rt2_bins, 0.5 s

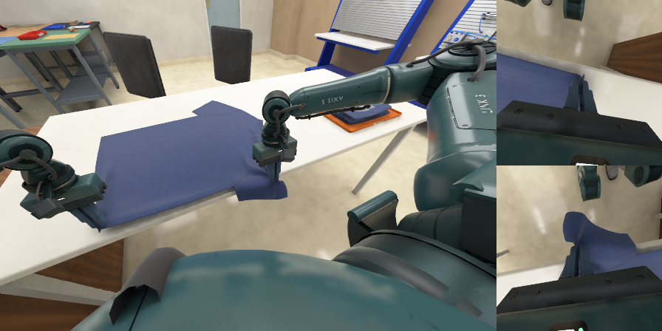R 357 -239 48, -16 1 -99, 1 100 1, 5. L 427 224 42, -16 0 -99, 0 100 0, 5. Base. Camera 102 -34 432, 62 -30 -72, -43 -90 0

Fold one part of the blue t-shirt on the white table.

0 88 128 140 129 149 128 255 88 128 135 129 148 128 240 128 128 128
